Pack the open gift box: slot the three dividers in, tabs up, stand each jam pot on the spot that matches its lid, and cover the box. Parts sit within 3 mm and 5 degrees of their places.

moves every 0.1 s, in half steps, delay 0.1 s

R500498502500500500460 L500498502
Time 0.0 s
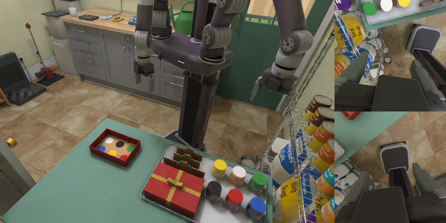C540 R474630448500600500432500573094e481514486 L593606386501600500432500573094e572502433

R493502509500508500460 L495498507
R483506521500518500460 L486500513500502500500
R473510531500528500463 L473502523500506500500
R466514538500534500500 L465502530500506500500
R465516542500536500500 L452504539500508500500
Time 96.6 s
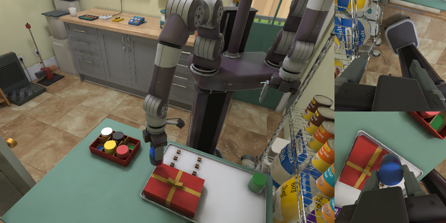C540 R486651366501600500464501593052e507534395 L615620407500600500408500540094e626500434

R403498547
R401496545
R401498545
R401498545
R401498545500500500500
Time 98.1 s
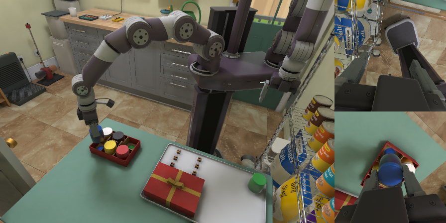C540 R424654395501600500463500593052e474554415 L615620407500600500408500540094e626500434

R501496502
hold
R501498502
R502508499
R502518499
R503528500
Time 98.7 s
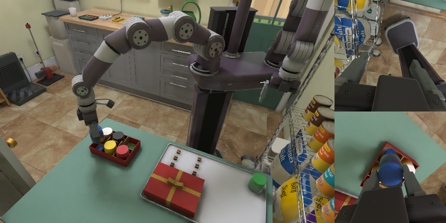C540 R424656394501600500463500593052e474557415 L615620407500600500408500540094e626500434

R501534502
R504538502
R503536500500498503500
R503532500
R501528502
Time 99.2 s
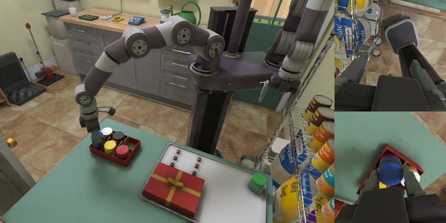C540 R424667394500600500463500593052e473565414 L615620407500600500408500540094e626500434

R501520502
R501514502
R503508500
R503504500
hold
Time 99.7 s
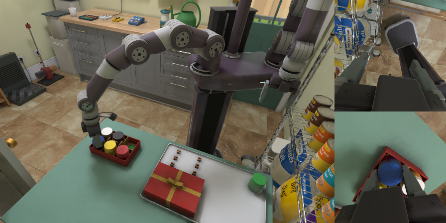C540 R423672394500600500463500593052e472569414 L615620407500600500408500540094e626500434

R502498503
hold
hold
hold
R503498500500500500513
hold
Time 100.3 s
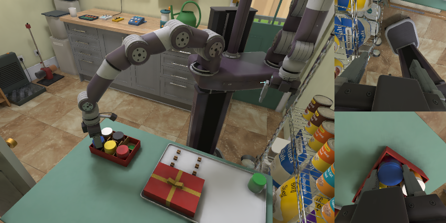C540 R423672394499600500463500593052e472569414 L615620407500600500408500540094e626500434

hold
hold
R501498502
R501488502
R501474502
R516458498
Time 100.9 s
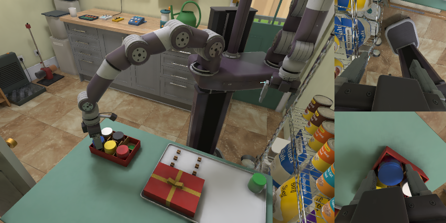C540 R423671394500600500463500593065e473567414 L615620407500600500408500540094e626500434

R540446492
R566452484
R589470477
R602486475
R606494474
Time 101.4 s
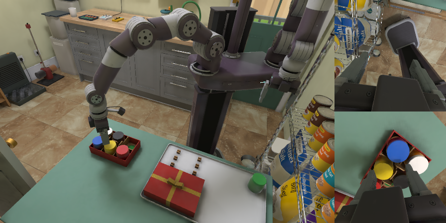C540 R439661390499600500463500593065e481549410 L615620408500600500408500540094e626500434

R608498473
R609498474
R607498476
R607498476500500497500
R606498474
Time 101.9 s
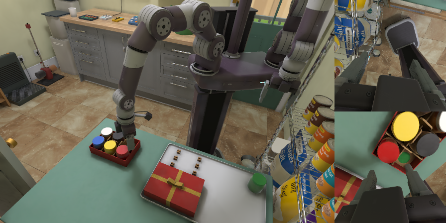C540 R467661383499600500463500593065e494541402 L615620407500600500408500540094e626500434

R608498473
R606498474
R607498476
R607500476
R607500476
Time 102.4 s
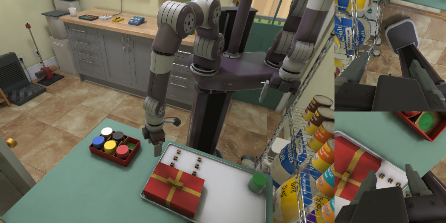C540 R495661375499600500463500593065e511537393 L615620407500600500408500540094e626500434

R606498474
R605498475
R606498474
R608498473
R607498476
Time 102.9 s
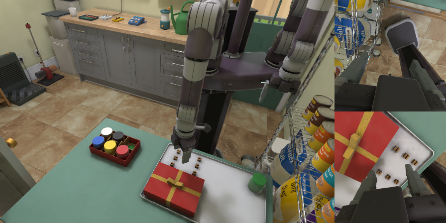C540 R523661368499600500463500593065e531537385 L615620407500600500408500540094e626500434

R607498476
R606498474500502500500
R608500473
R608500473
R608498473
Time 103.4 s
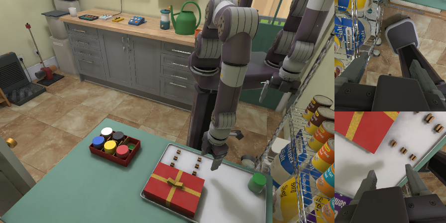C540 R551661360498600500464499593065e552538383 L615620407500600500408500540094e626500434

R605498475
R606498474
R606500474
R606502474
R596508477
